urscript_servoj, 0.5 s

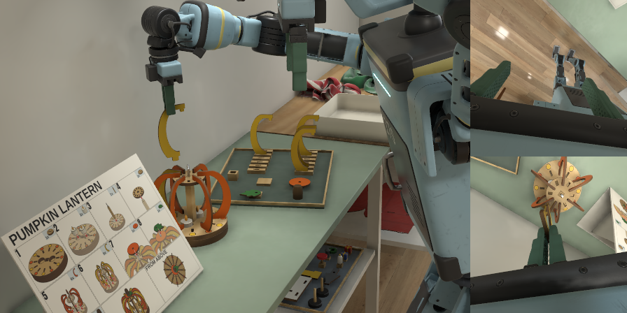R joints 112 32 -81 67 -89 105 14, 582 -256 313, -2 0 -100, -36 93 1, 5. L joints 6 135 45 104 -38 102 -138, 323 288 531, 0 0 -100, 0 -100 0, 110. Torso joints 486. Base. Camera 407 1362 812, 1 -93 -36, -100 0 -5
servoj([1.9545, 0.5595, -1.4158, 1.1656, -1.5516, 1.8266, 0.2506]) # right
rq_move(245) # right
servoj([0.1096, 2.3609, 0.7844, 1.8093, -0.6641, 1.7784, -2.4114]) # left
rq_move(0) # left
set_torso([0.486])
set_base([0.000, 0.000, 0.0000])

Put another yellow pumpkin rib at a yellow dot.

servoj([1.8591, 0.3322, -1.4569, 0.9463, -1.6214, 1.6923, 0.0824]) # right
rq_move(255) # right
servoj([0.1094, 2.3612, 0.7849, 1.8095, -0.6632, 1.7775, -2.4107]) # left
set_base([0.000, 0.000, -0.0001])
